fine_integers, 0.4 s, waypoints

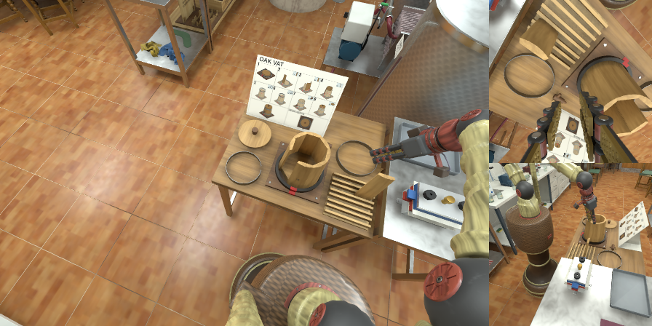R 566 27 1107, 16 30 -94, -80 60 6, 27. Base. Camera 29 224 1760, 37 23 -90, 53 -85 0
56619,2682,110683,-12553,25595,2909,2728,0,0,0

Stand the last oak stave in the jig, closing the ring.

57356,-1149,110632,-18640,23501,1910,2729,7,-5,-1
